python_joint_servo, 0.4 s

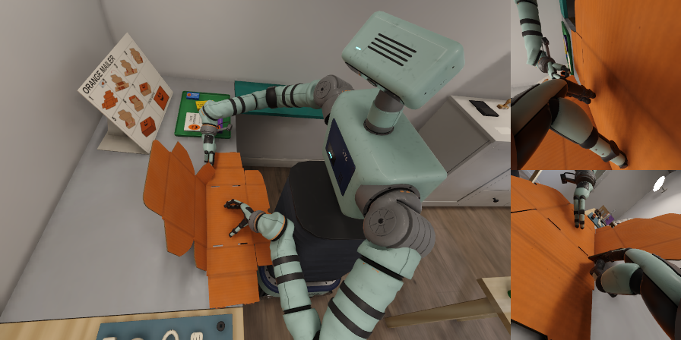R joints 37 51 -28 92 127 -73 -48, 492 -175 772, 4 34 -94, 8 94 34, 0, tips 27 65 80, 23 91 103, 5 34 54. L joints 40 51 -63 134 19 -62 14, 412 63 772, 70 4 -71, -9 99 -4, 81, tips 12 11 103, 18 -89 104, 3 -90 106. Torso joints 175. Base. Camera 454 410 1486, -16 -61 -78, -99 7 14
right.servo_j([0.646, 0.897, -0.487, 1.606, 2.225, -1.280, -0.838])
right.gripper.move(0.000)
right.move_thumb(0.027, 0.065, 0.080)
right.move_index(0.023, 0.091, 0.103)
right.move_middle(0.005, 0.034, 0.054)
left.servo_j([0.697, 0.888, -1.108, 2.338, 0.333, -1.080, 0.248])
left.gripper.move(0.081)
left.move_thumb(0.012, 0.011, 0.103)
left.move_index(0.018, -0.089, 0.104)
left.move_middle(0.003, -0.090, 0.106)
torso.move(0.175)
base.move(0.000, 0.000, 0.000)

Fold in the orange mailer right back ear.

right.servo_j([0.645, 0.908, -0.573, 1.861, 1.934, -1.098, -0.546])
right.move_thumb(0.027, 0.066, 0.079)
right.move_index(0.024, 0.093, 0.102)
right.move_middle(0.005, 0.033, 0.054)
left.servo_j([0.696, 0.885, -1.118, 2.317, 0.332, -1.059, 0.242])
left.gripper.move(0.073)
left.move_thumb(0.029, 0.006, 0.104)
left.move_index(0.028, -0.089, 0.104)
left.move_middle(0.003, -0.090, 0.105)
torso.move(0.174)
